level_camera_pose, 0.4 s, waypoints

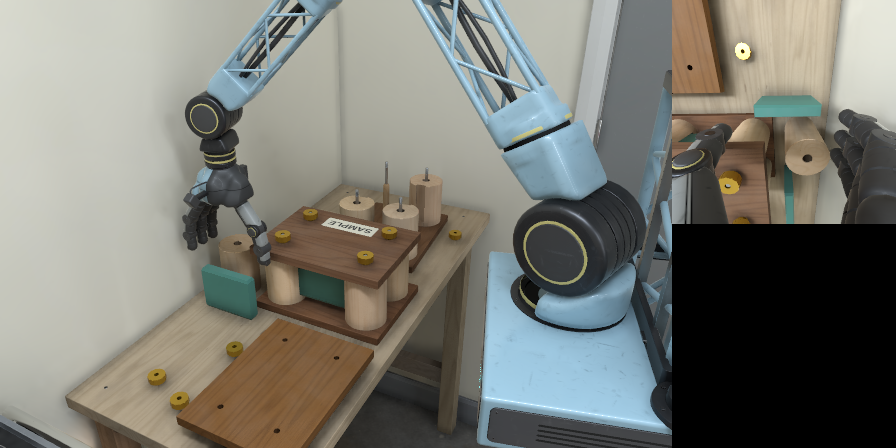R -230 596 1054, 0 100 0, -84 0 54, 141, tips 0 -83 176, 30 81 178, 0 81 178, -30 81 178. Base. Camera 754, -1 47 88, 100 3 0
R443649513500600500416500554141t500500500i500500500m500500500r500500500 B500500500

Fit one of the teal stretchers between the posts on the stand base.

R440660511501600500413501549141
